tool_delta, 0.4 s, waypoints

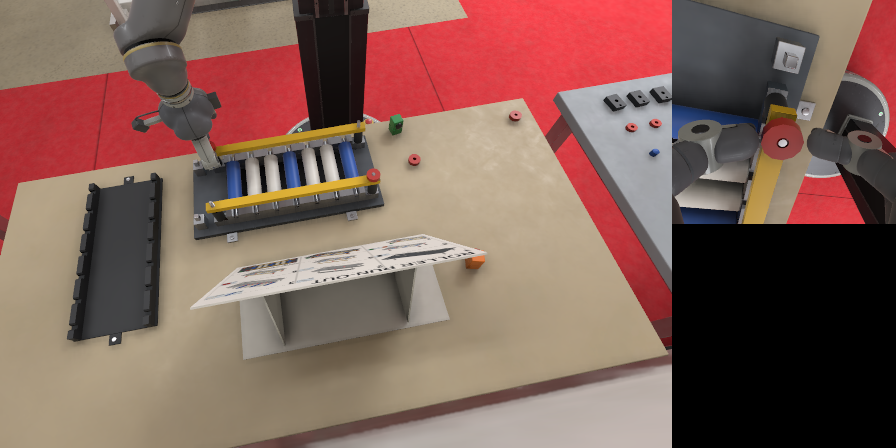R -313 650 519, -4 99 10, -37 -11 92, 33, tips 0 -30 158, 30 95 176, 0 26 160, -30 95 177. Base. Camera 1594, -3 90 44, 100 3 0

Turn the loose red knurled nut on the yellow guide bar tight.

R501501500500511402499t500501500i500526484m500500500r500526484 B500500500
